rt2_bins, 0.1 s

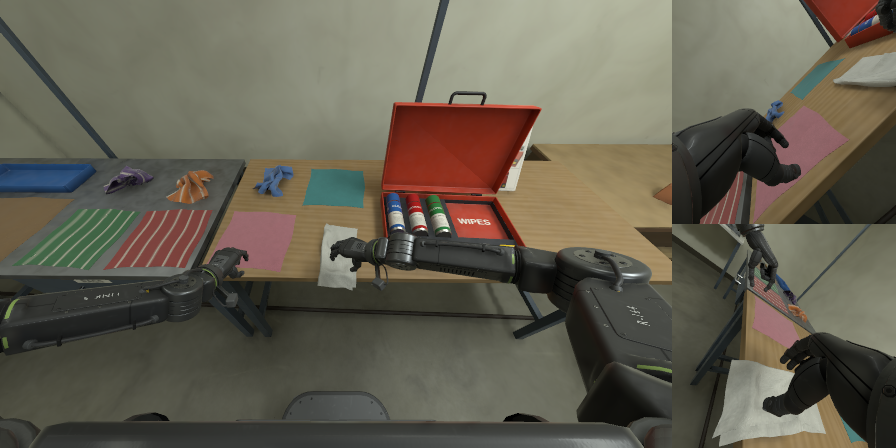R 470 -20 81, 13 23 -97, 48 84 26, 49, tips 12 9 105, 18 71 105, 3 71 105, -11 71 102, -23 73 92. L 456 260 91, 34 -5 -94, -93 16 -34, 15, tips 13 -20 105, 13 -59 105, 5 -37 62, -8 -34 56, -18 -33 50. Base. Head 0 49. Camera 131 1 642, 66 0 -75, 0 -100 0

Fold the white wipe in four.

0 128 128 128 128 128 128 99 128 128 128 128 128 128 128 128 128 128 128 128 128 128 128 128 128 128 128 128 128 207 128 128 128 128 128 128 128 128 128 128 128 128 128 128 128 128 128 128 128 128
